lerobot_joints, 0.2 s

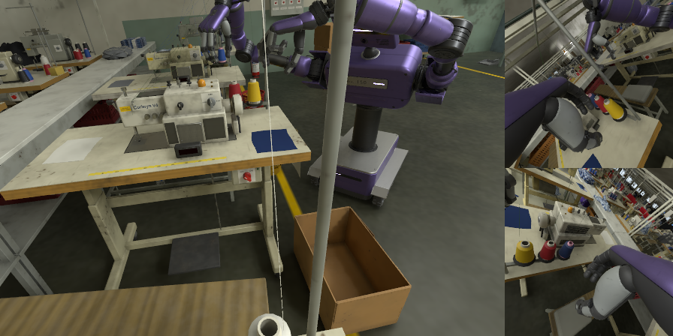R joints 145 59 -65 83 82 -111 26, 790 -619 1023, -9 1 -100, 99 -9 -9, 73, tips 26 32 218, 41 131 219, 11 132 219, -17 71 115, -37 68 104. L joints 149 8 -87 65 122 -54 -13, 873 -210 1019, 16 -27 -95, -28 91 -31, 73, tips 26 -32 218, 41 -131 219, 11 -131 219, -17 -71 115, -38 -69 103. Torso joints 14. Camera 1937 460 1270, -66 -53 -53, -59 80 -6
{"right_j1.pos": 145.1, "right_j2.pos": 59.2, "right_j3.pos": -65.0, "right_j4.pos": 83.1, "right_j5.pos": 82.0, "right_j6.pos": -111.2, "right_j7.pos": 25.7, "right_grip.pos": 43, "right_thumb_x.pos": 26.4, "right_thumb_y.pos": 32.4, "right_thumb_z.pos": 217.6, "right_index_x.pos": 41.4, "right_index_y.pos": 131.4, "right_index_z.pos": 219.4, "right_middle_x.pos": 10.7, "right_middle_y.pos": 131.6, "right_middle_z.pos": 218.7, "right_ring_x.pos": -17.4, "right_ring_y.pos": 70.7, "right_ring_z.pos": 115.4, "right_little_x.pos": -37.5, "right_little_y.pos": 68.4, "right_little_z.pos": 104.3, "left_j1.pos": 148.9, "left_j2.pos": 7.5, "left_j3.pos": -87.0, "left_j4.pos": 64.6, "left_j5.pos": 122.3, "left_j6.pos": -53.7, "left_j7.pos": -12.6, "left_grip.pos": 44, "left_thumb_x.pos": 26.3, "left_thumb_y.pos": -31.8, "left_thumb_z.pos": 217.5, "left_index_x.pos": 41.4, "left_index_y.pos": -131.5, "left_index_z.pos": 219.5, "left_middle_x.pos": 10.9, "left_middle_y.pos": -131.5, "left_middle_z.pos": 219.4, "left_ring_x.pos": -17.0, "left_ring_y.pos": -70.7, "left_ring_z.pos": 115.4, "left_little_x.pos": -37.8, "left_little_y.pos": -68.9, "left_little_z.pos": 103.3, "t1.pos": 13.8}

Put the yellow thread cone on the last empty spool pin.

{"right_j1.pos": 145.0, "right_j2.pos": 59.2, "right_j3.pos": -65.0, "right_j4.pos": 83.2, "right_j5.pos": 81.9, "right_j6.pos": -111.1, "right_j7.pos": 25.7, "right_grip.pos": 43, "right_thumb_x.pos": 25.7, "right_thumb_y.pos": 31.8, "right_thumb_z.pos": 217.8, "right_index_x.pos": 41.3, "right_index_y.pos": 131.9, "right_index_z.pos": 219.5, "right_middle_x.pos": 10.7, "right_middle_y.pos": 131.6, "right_middle_z.pos": 218.7, "right_ring_x.pos": -17.4, "right_ring_y.pos": 71.0, "right_ring_z.pos": 115.3, "right_little_x.pos": -36.5, "right_little_y.pos": 68.5, "right_little_z.pos": 104.3, "left_j1.pos": 149.7, "left_j2.pos": 10.0, "left_j3.pos": -87.8, "left_j4.pos": 65.6, "left_j5.pos": 122.7, "left_j6.pos": -56.0, "left_j7.pos": -11.3, "left_grip.pos": 44, "left_thumb_x.pos": 26.4, "left_thumb_y.pos": -31.9, "left_thumb_z.pos": 217.5, "left_index_x.pos": 41.4, "left_index_y.pos": -131.5, "left_index_z.pos": 219.4, "left_middle_x.pos": 10.9, "left_middle_y.pos": -131.5, "left_middle_z.pos": 219.3, "left_ring_x.pos": -17.0, "left_ring_y.pos": -69.9, "left_ring_z.pos": 116.0, "left_little_x.pos": -36.9, "left_little_y.pos": -68.0, "left_little_z.pos": 104.6, "t1.pos": 14.0}
